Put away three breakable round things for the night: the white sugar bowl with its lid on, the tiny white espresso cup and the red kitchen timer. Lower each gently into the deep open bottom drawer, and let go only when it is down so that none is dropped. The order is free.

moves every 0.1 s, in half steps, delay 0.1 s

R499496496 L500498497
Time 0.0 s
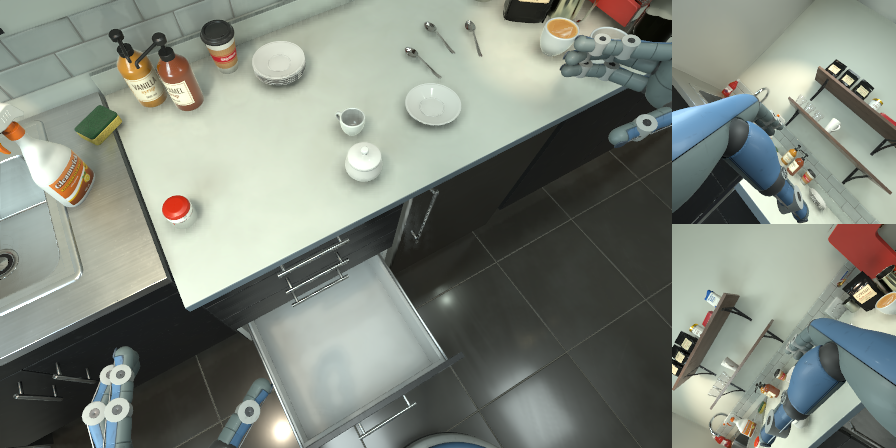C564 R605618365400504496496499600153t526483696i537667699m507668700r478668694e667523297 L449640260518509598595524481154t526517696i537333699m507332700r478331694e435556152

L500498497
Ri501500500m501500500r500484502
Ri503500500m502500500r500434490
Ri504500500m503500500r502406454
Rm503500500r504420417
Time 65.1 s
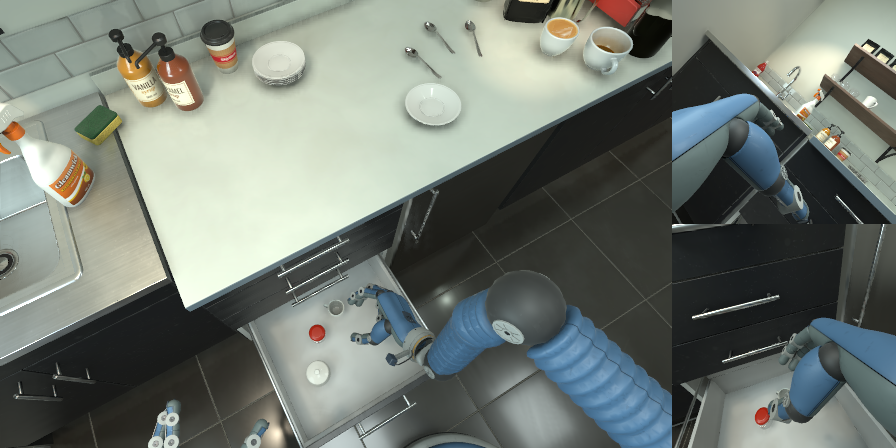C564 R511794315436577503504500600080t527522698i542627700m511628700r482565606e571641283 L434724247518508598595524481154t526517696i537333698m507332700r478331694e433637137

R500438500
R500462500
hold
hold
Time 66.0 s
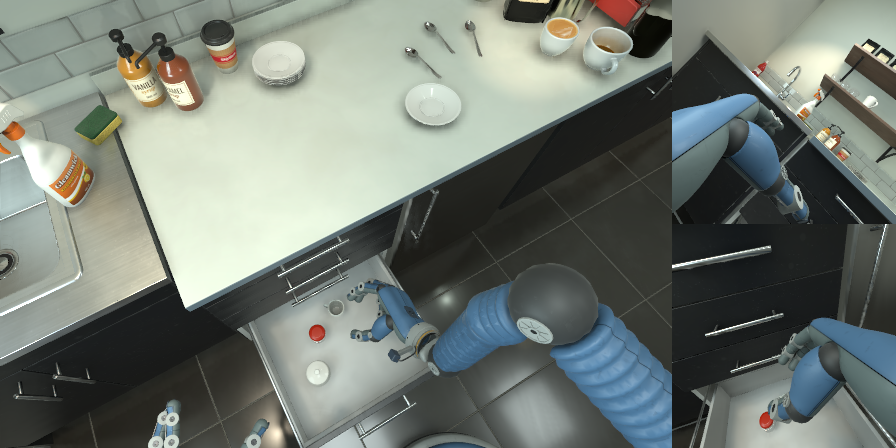C564 R510786315436576502503500600080t527522698i542627700m511628700r482565606e574633282 L434724247518509598595524481154t526517696i537333698m507332700r478331694e433637137

hold
hold
hold
hold
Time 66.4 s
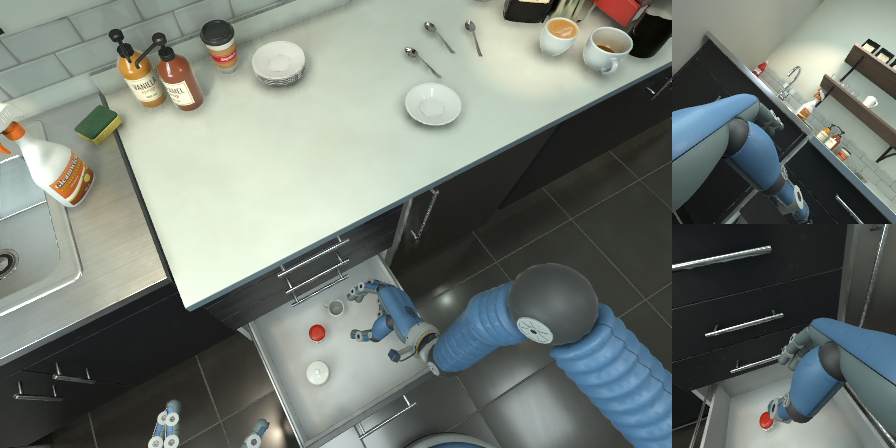C564 R510786315435576502503500600080t527522698i542627700m511628700r482565606e574633282 L434724247518509598595524481154t526517696i537333698m507332700r478331694e433637137

hold
hold
hold
hold
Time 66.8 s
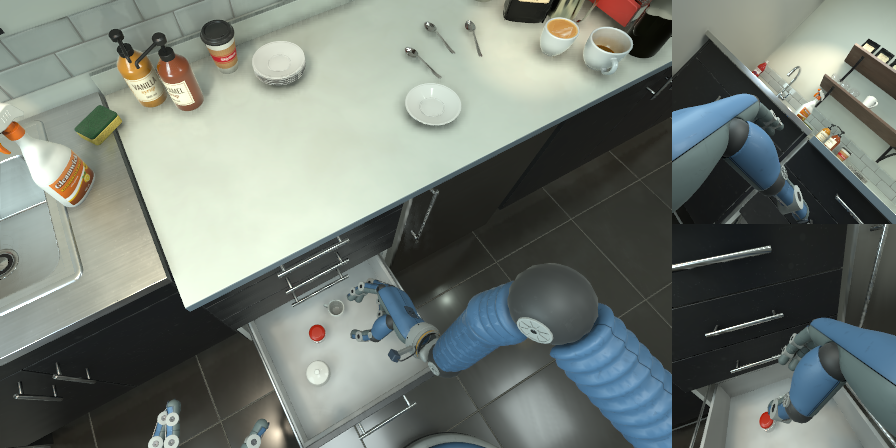C564 R510786315435576502503500600080t527522698i542627700m511628700r482565606e574633282 L434724247518509598595524481154t526517696i537333698m507332700r478331694e433637137

done
